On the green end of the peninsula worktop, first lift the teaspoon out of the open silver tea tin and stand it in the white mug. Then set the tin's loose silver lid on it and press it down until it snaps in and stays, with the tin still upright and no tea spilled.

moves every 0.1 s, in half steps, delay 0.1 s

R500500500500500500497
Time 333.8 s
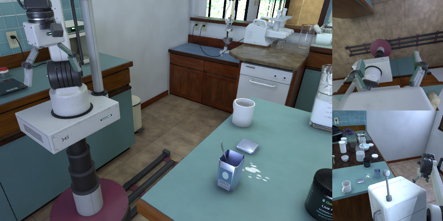C529 R422566416500600500439500421126e380489536

R512502497500496500500
R532506494498488500492
R563514488498476500500
R593520482496466500493
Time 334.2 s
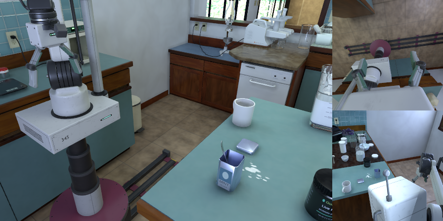C529 R427567415500600499443499418117e380488533

R615524476496456498500
R627526474496452498493
R631528473496450498500
R632530471496450498493
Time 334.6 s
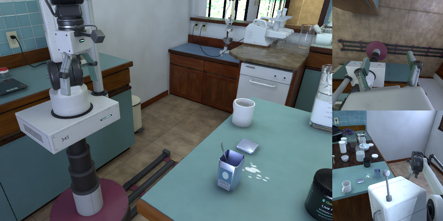C529 R444570411500600497464497407104e381487524

R634530471496450498500
R633528473496450496492
R634528473496450496500
R633528473494450496493
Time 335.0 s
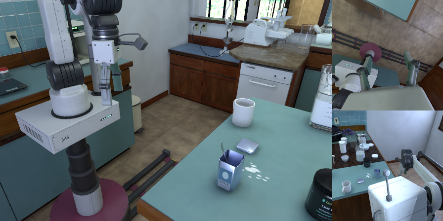C529 R470576406502600495497495400090e392486506

R633528473494450498500
R633528473494450498493
R633528473496450498500
R634528473496450498493
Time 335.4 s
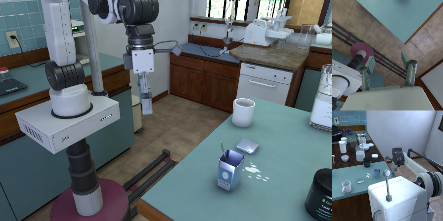C529 R490580401504600493523492403078e401487497

R633528473496450498500
R633528473496450496493
R633528473494450496500
R633528473494450496495
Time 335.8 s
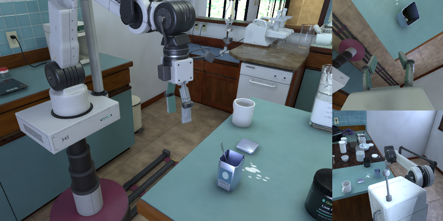C529 R516586396507599492554489416065e419493483

R627526476494452498500
R613524476496456498500
R591520482496466498500
R567514485498474498500
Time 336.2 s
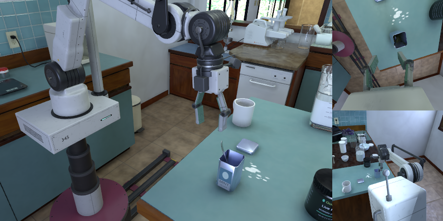C529 R534590392509599492572487432060e430499477

R542508491498484498500
R520504497500492498497
R506502500
hold
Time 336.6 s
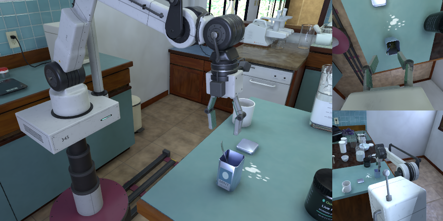C529 R541591391511599492578486439057e436503473

hold
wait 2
R498516494500500500487
R495536488498500500475
R497554486
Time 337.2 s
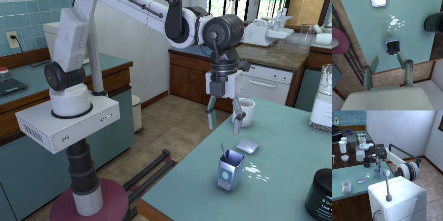C529 R541592390511599492578486439055e437503472

R499560488500500500475
R501554492
R502544494
R502526496
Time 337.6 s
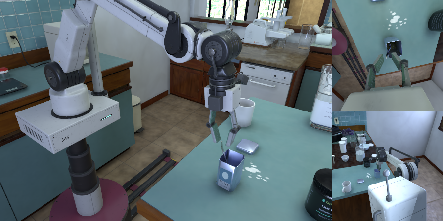C529 R541601389511599491578486439026e439505470

hold
hold
R500500500500500500474
hold
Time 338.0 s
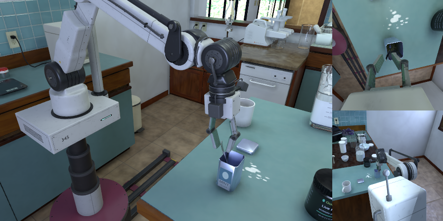C529 R541604388511599492578486439026e440506469

hold
hold
hold
hold
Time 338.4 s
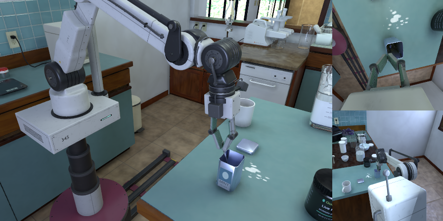C529 R541605388511599492578486439003e440506469

hold
hold
R502484498
R504464498
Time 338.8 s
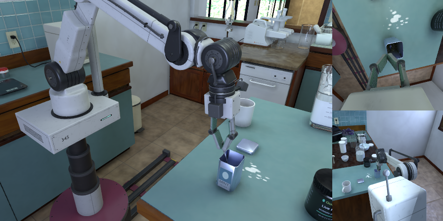C529 R541604388511599492578486439002e440506470

R504438498
R502418498
R502396500
R500380502
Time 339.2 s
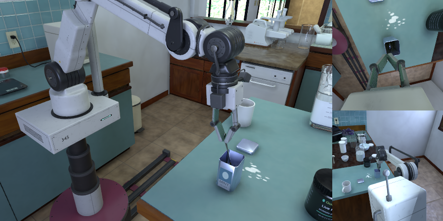C529 R542594388511599492578486439002e438504471

R503374512
R510382527
R524416561
R536454592
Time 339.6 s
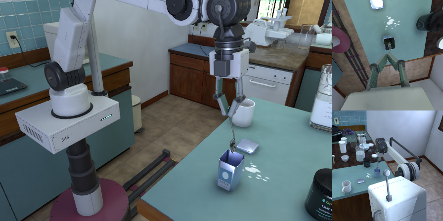C529 R543573390511599492578486439002e435502475

R546486615
R548500623
R546504625
R548506625
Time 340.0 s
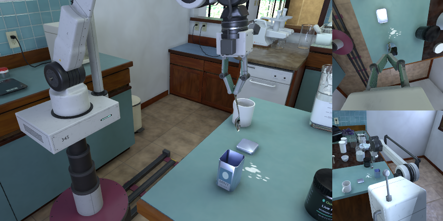C529 R549569407511599491578486439002e435499481

R546508625
R548508623
R548508623
R548506625
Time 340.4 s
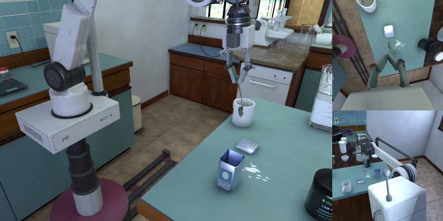C529 R558571428511599491578486439002e435498488

R546506625
R546506625
R546506623
R546508621
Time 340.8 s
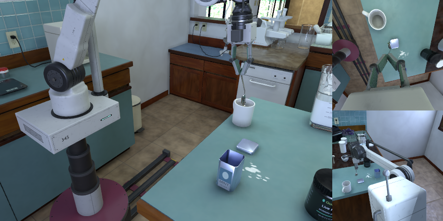C529 R566572449511599491578486439002e438498494

R544506611
R539506598
R529504574
R520504553
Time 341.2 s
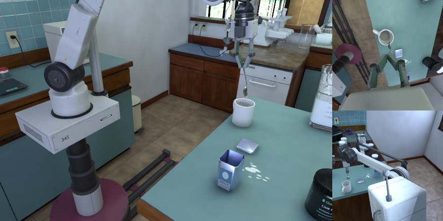C529 R574573471511599491578486439002e442499500

R510502529500500500500
R505500512
hold
hold
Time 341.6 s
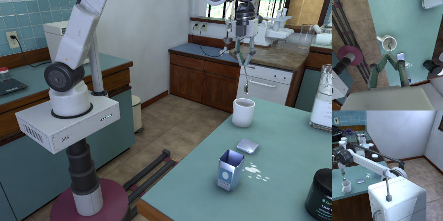C529 R576573476511599491578486439002e443500501

R498518498
R496540496
R494572494
R494594494
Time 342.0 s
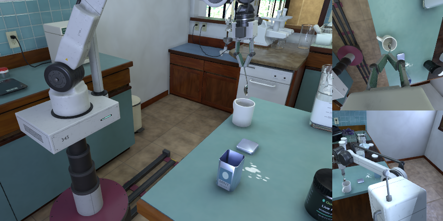C529 R576577475511599491578486439002e444500501

R494604496
R496600498
R498580500
R500562500
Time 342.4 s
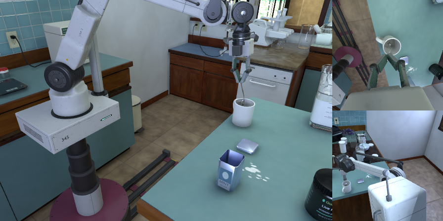C529 R575593475511599491578486439002e446501501

R500544500
R500532500500500500534
R500520500
hold
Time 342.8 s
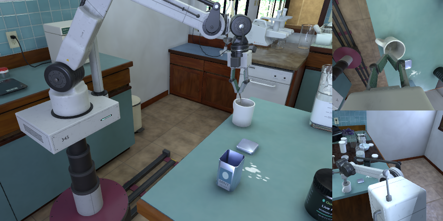C529 R575602475511599491578486439006e448503500

hold
hold
hold
hold
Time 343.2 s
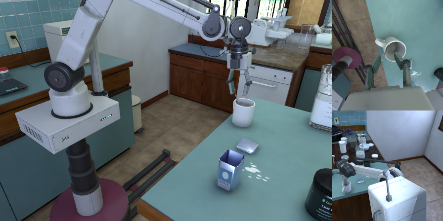C529 R575603475511599491578486439040e449503500

hold
R500480500500500502508
R500460498500500502524
R499438482502500502500
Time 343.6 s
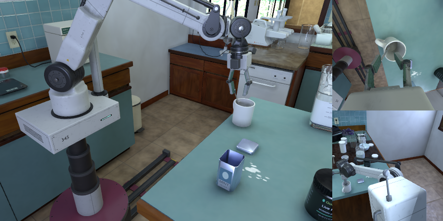C529 R575602475511599491578486439040e449503500

R499432460504500504526
R501452424504500506500
R503480396507500508509
R504506377507500508500
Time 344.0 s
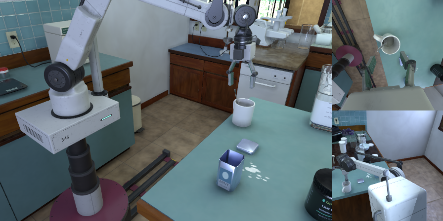C529 R575592467508599493579489439074e449504496

R503520371507500508510
R502536378507500510500
R502554386507500510500
R501576400
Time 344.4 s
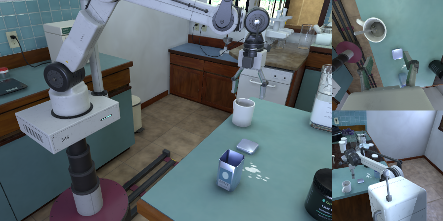C529 R575595446503600498579496439088e456511486

R502590416502500504500
R502594438
R501588454500500502500
R500570468
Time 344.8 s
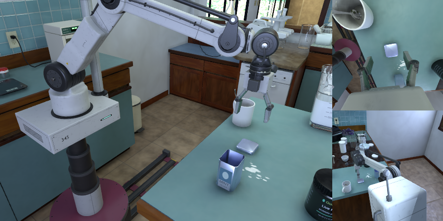C529 R576610432500600500579499439088e462518479

R499548478
R499528488
hold
hold
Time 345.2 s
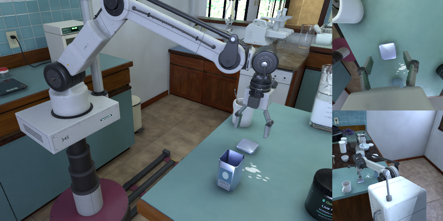C529 R576619428500600500579500439088e464521477

hold
hold
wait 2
R498518496502500500500
R493538492502498500494
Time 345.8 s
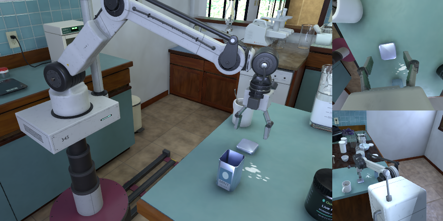C529 R575619428500600500579500439088e464521477

R491556491
R491560493500500500492
R496556496500500500500
R498546496
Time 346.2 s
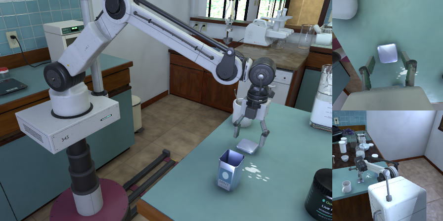C529 R574628427500600500579500439078e465523476

R500528498
hold
hold
R500500500500500500460
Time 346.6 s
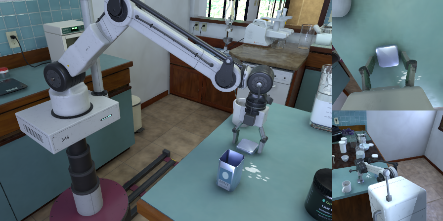C529 R574633426500600500579500439078e467525475

R500500500500500500460
R500500500500500500460
R500500500500500500460
R500500500500500500490
